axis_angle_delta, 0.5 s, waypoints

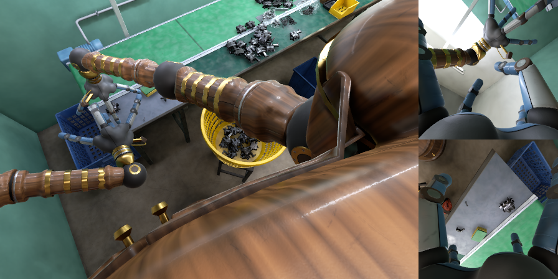R 833 57 939, 3 6 -100, 100 -10 2, 195, tips 0 -110 179, 145 0 157, 0 109 179, -145 0 157. L 634 80 1147, 100 0 0, 0 0 -100, 45, tips 0 33 179, 146 0 157, 0 -32 179, -146 0 157. Camera 89 -31 1774, 34 -23 -91, -56 -83 0

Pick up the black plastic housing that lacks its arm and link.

right position: 0.0 0.0 -7.5; thumb: 0.0 0.0 0.0; index: 0.0 0.0 0.0; middle: 0.0 0.0 0.0; ring: 0.0 0.0 0.0
left position: 0.1 0.0 -9.3; gripper: 4.5; index: 0.0 0.0 0.1; middle: 0.0 0.0 0.0; ring: 0.0 0.0 0.1
